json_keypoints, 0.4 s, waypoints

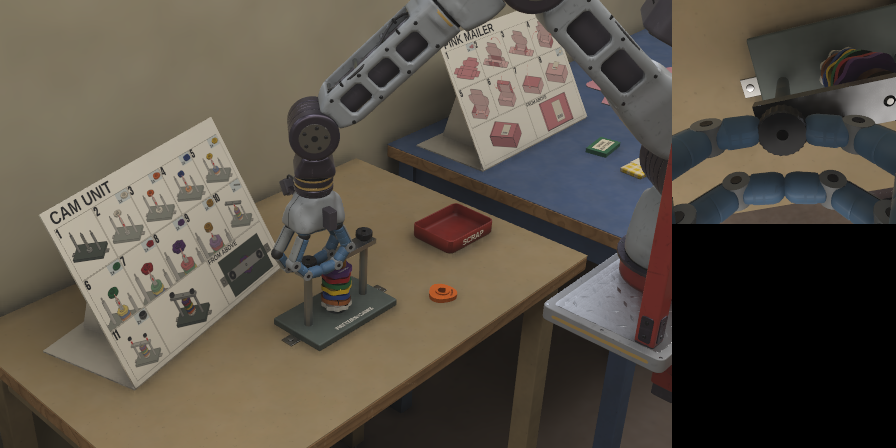R 669 445 903, 0 0 -100, -18 -98 0, 22, tips 18 -19 130, 18 19 130, -18 7 124, -18 -7 124. Base. Camera -291 1374 1746, 61 -62 -49, -71 -70 1
{"arm": {"points": [669.3, 445.4, 1023.2, 672.5, 465.8, 903.2, 664.9, 424.7, 903.2], "thumb": [18.4, -19.3, 129.9], "index": [18.4, 18.5, 129.7], "middle": [-18.4, 6.7, 124.1], "ring": [-18.4, -6.8, 124.2]}, "base": [0.0, 0.0, 0.000]}

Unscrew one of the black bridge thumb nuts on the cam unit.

{"arm": {"points": [674.3, 429.8, 1024.1, 664.5, 438.5, 904.1, 683.7, 420.2, 904.2], "thumb": [18.4, -7.9, 124.7], "index": [18.4, 1.6, 123.2], "middle": [-18.4, 2.5, 124.0], "ring": [-18.4, -2.5, 124.0]}}
